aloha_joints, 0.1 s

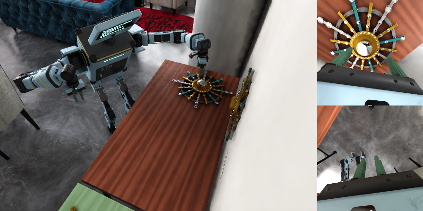R joints 140 78 -82 131 -70 106 -124, 356 -344 198, 1 0 -100, 0 -100 0, 26. L joints 125 62 -76 75 87 -106 -112, 553 498 171, 1 0 -100, -82 57 0, 100. Torso joints 344. Base. Camera 1370 -453 1120, -55 39 -74, 58 82 0
[2.177, 1.078, -1.327, 1.301, 1.511, -1.856, -1.960, 0.91, 2.435, 1.356, -1.438, 2.282, -1.228, 1.854, -2.163, 0.24, 0.344, 0.000, 0.000, 0.000]

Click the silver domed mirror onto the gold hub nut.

done
